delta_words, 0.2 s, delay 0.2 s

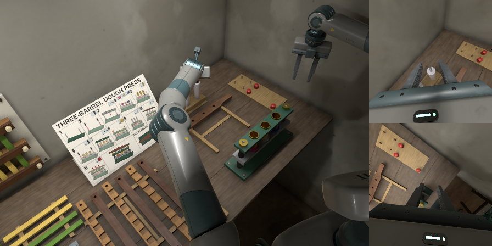R 444 754 902, 0 100 0, 92 0 -38, 46. L 8 833 1039, 6 70 71, 100 0 -8, 54. Base. Camera 997, -5 75 66, 100 6 0

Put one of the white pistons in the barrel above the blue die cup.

R right 0 L left 2 down 7 away 3 tipaway 1 ccw 2
